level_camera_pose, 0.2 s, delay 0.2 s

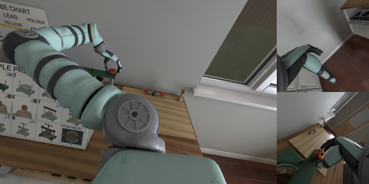R -88 333 581, 2 100 0, 100 -2 -3, 44, tips 13 11 104, 18 67 106, 3 67 106. L -350 271 -453, 0 100 0, 100 0 -9, 81, tips 13 10 103, 18 -89 104, 3 -89 105. Base. Head -85 38. Camera 1344, 10 62 78, 99 -17 0
R478583395502600500600498497044t500500500i500500500m500500500 L412568137500600500600500491081t500500500i500500500m500500500 B500500500 E500500

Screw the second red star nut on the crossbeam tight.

R478583395501600501576499565043t500501500
